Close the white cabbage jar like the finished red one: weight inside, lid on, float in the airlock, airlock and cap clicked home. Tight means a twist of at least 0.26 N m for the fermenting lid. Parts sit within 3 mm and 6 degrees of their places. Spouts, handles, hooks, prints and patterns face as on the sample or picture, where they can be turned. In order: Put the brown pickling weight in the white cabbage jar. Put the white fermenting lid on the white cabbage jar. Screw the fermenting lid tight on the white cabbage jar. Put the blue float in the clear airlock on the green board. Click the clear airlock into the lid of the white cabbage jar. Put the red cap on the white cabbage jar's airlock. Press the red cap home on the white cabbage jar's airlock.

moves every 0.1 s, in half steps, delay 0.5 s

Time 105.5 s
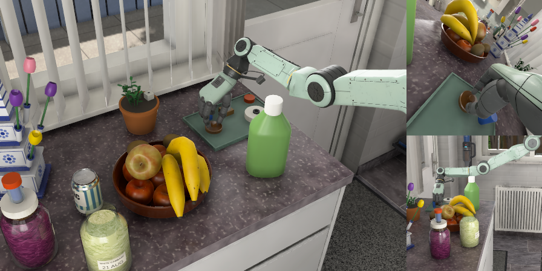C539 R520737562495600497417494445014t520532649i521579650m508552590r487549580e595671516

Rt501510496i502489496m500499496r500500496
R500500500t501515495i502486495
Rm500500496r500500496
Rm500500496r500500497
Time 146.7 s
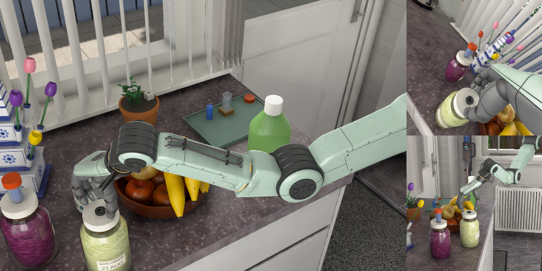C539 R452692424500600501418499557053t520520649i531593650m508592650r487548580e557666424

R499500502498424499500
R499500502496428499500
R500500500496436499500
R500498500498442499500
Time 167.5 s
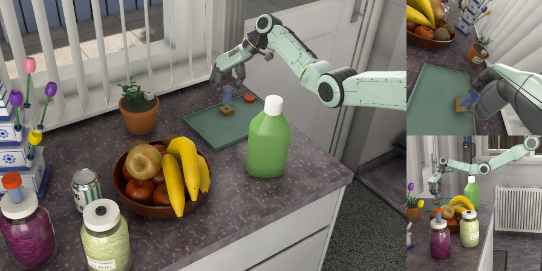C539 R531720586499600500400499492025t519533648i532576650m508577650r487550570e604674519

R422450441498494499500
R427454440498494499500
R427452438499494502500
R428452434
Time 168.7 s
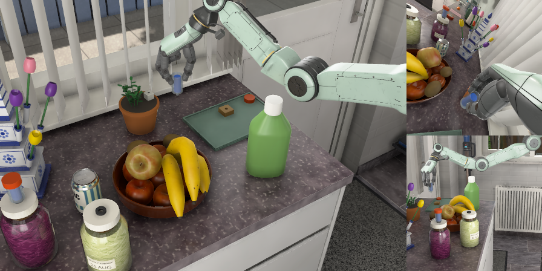C539 R488686549500600500402500482025t519533648i532576650m508577650r487551568e578660507

R471488397500504500500
R473488396
R475492396498502499500
R478492395498504499500
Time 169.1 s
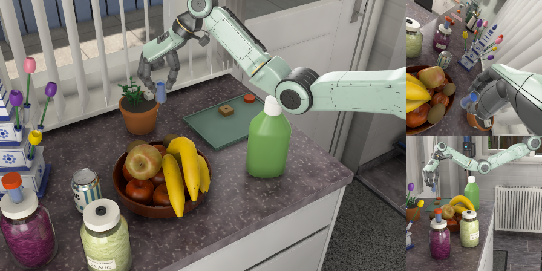C539 R477681528499600500401499483025t519533648i532576650m508577650r487551568e571663497

R478494395
R478496395500502500500
R478494395500504500500
R478494395
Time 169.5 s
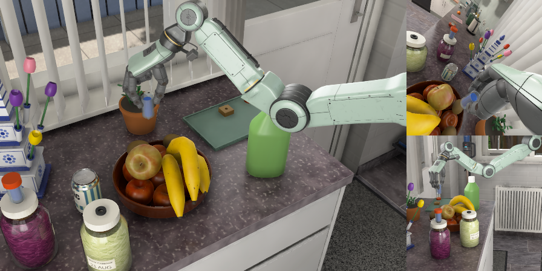C539 R471679505499600500401499485025t519533648i532576650m508577650r487551568e566668484

R478494395500502500500
R475494396500502500500
R475494396500502500500
R476494395
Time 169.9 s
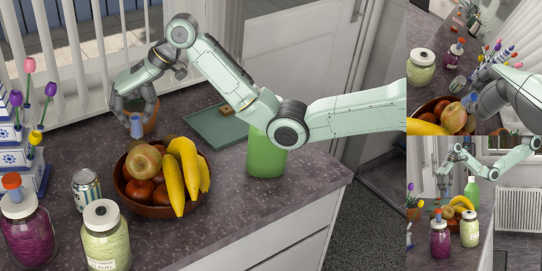C539 R466678481499600500401499488025t519533648i532576650m508577650r487551568e562671471

R476492395500502500500
R477492397
R479498406499502502500
R483504421
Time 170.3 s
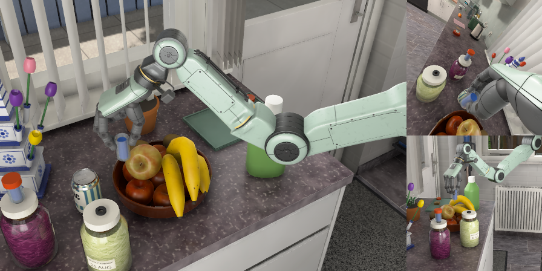C539 R460676458500600500401500490025t519533648i532576650m508577650r487551568e559671458

R487512445t505530490i496481494
R494514474
R498512491
R501508498
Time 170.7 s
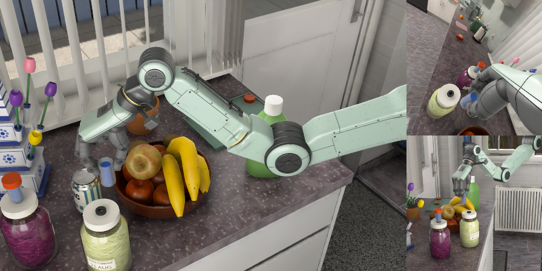C539 R455675435500600500400500491025t519533648i532576650m508577650r487551568e556667444

hold
R501500498
hold
R500500500
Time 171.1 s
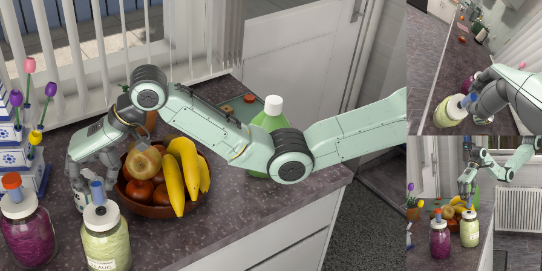C539 R452678424500600500400500492025t520533648i531576651m508577649r487551568e555665437

hold
hold
hold
R500506500
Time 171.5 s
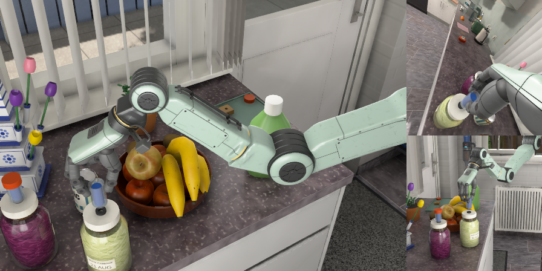C539 R452678424499600500400499492025t520533648i531576651m508577649r487551568e556666436

R498514499
R498518501
R499518502500502500500t503531490i497481493m500487495
R502516501
R502514501
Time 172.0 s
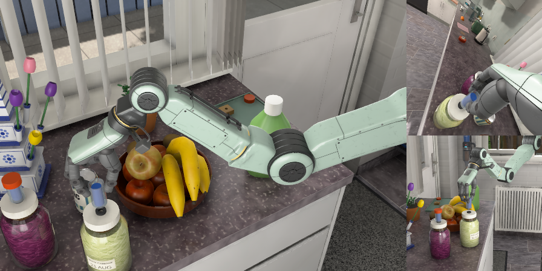C539 R452679424499600500400499492025t520533648i531576651m508577649r487551568e556666436

R500508500
R500504500
hold
hold
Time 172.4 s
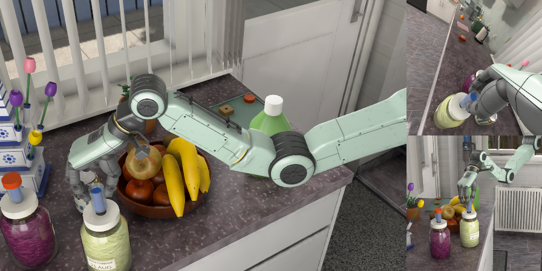C539 R452683424500600500400500493025t520533649i531576651m508577650r487551568e556668436

R500514500
R500524500
R500532500
R500540500
R498544501i498483494
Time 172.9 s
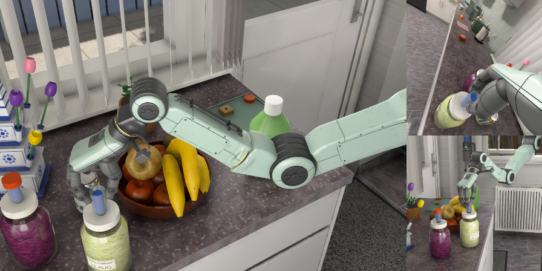C539 R452684424499600500400499493025t519532649i531576650m508577650r487551568e557669436

R498544501
hold
hold
R498528501
